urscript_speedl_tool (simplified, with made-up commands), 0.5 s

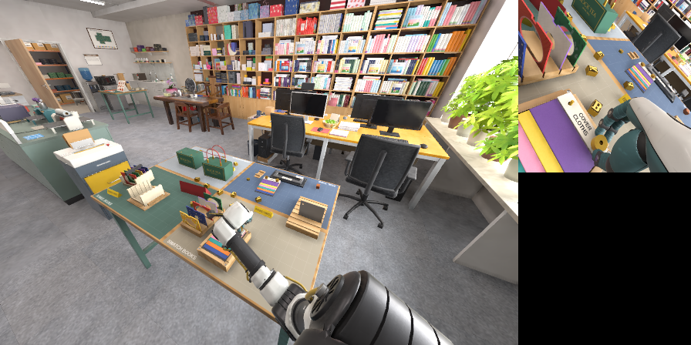R -84 634 526, -1 100 0, 6 0 100, 16, tips 15 30 124, 24 61 125, 7 61 125, -10 42 56, -22 41 51. Base. Head -46 32. Camera 712, 0 54 84, 100 0 0

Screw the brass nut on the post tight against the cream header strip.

speedl(in_tool([0.001, 0.000, 0.002, -0.01, -0.01, 1.52]), a=5)
rq_move(253)
set_thumb([0.000, 0.000, 0.000])
set_index([0.000, 0.000, 0.000])
set_middle([0.000, 0.000, 0.000])
set_ring([0.000, 0.000, 0.000])
set_little([0.000, 0.000, 0.000])
set_base([0.000, 0.000, 0.000])
set_head([0.00, 0.00])
